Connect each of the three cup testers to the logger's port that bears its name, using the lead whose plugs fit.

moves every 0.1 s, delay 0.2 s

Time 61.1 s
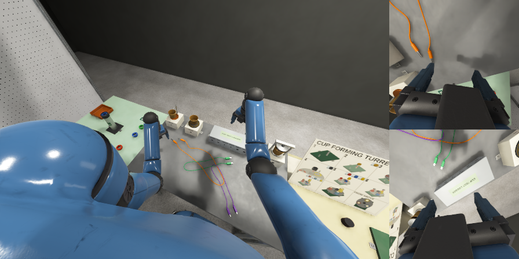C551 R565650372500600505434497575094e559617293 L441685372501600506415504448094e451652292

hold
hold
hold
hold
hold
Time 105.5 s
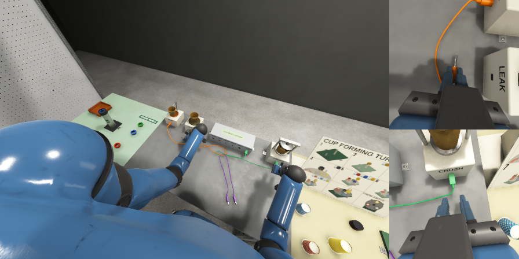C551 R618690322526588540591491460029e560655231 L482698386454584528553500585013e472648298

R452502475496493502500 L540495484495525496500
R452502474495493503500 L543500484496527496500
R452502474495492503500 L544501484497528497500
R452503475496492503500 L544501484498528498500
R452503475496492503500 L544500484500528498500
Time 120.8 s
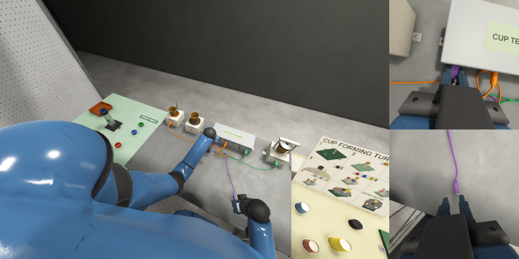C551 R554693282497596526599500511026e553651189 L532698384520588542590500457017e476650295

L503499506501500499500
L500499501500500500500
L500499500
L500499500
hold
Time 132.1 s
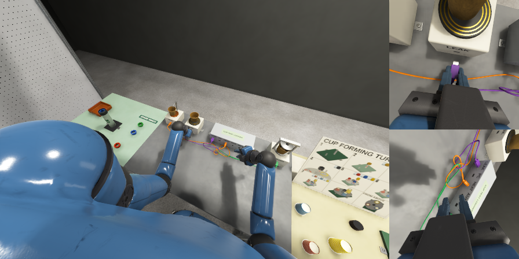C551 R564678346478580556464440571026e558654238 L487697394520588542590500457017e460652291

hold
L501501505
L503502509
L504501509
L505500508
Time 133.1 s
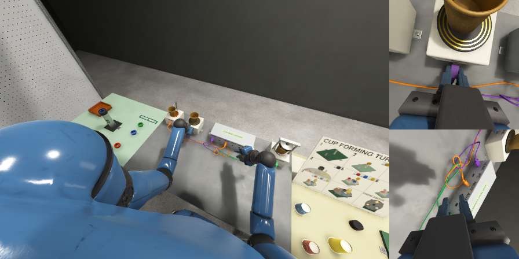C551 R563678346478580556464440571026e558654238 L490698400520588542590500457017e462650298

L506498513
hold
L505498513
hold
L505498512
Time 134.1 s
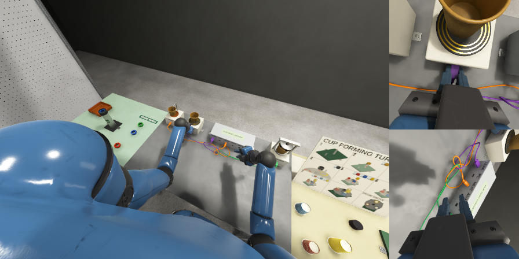C551 R563678346478580556464440571026e558654238 L490698401520589542590500457017e462650298

L501498501501500500514
hold
hold
hold
hold
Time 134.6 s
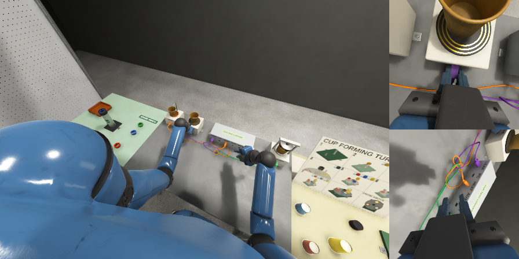C551 R563678346478580556464440571026e558654238 L490698401520588542590500457017e462650298

hold
hold
hold
hold
hold
L499499499
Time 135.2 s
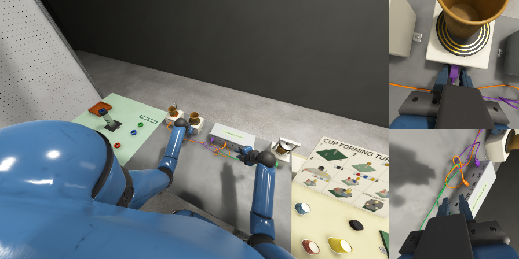C551 R563678346477580556464440571026e558654238 L490697401520588543590500457031e462650298

L498494495
L496488491
L492482484
L489478478500500500529
L486477470
L485478467
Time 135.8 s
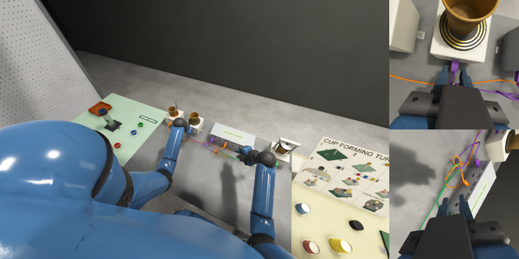C551 R563678346477580556464440571026e558654238 L488692397520588543590500457031e461651294

L488483473
L492490483
L496496492
hold
hold
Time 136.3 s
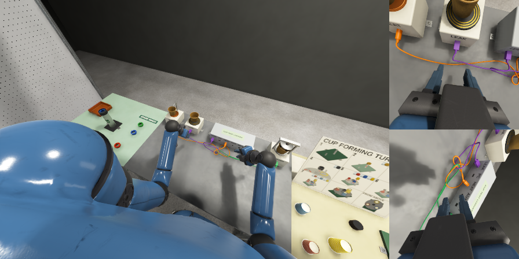C551 R563678346477579556464439571026e558654239 L482682383520588543590500457058e458655283

hold
hold
hold
hold
hold
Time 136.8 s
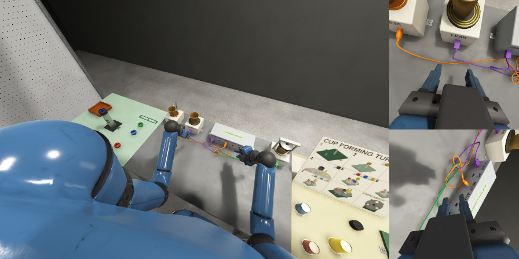C551 R563678346477580556464440571026e558654238 L481682382520588543590500457060e458655282

hold
hold
hold
hold
hold
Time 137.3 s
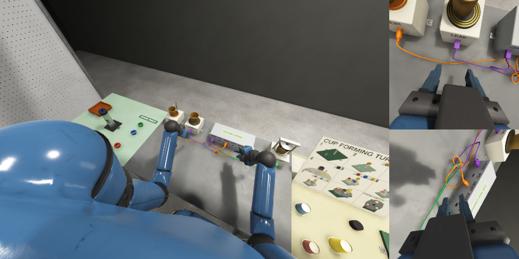C551 R563678346477580556464440571026e558654238 L481682382520588543590500457060e458655282

hold
hold
hold
hold
hold
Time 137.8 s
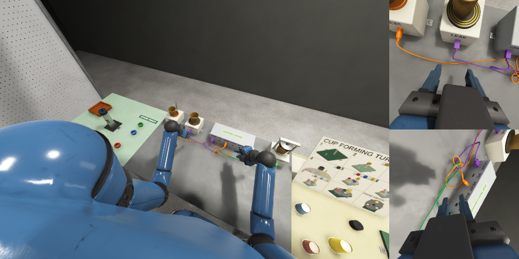C551 R563678346477580556464440571026e558654238 L481682382520588543590500457060e458655282

done
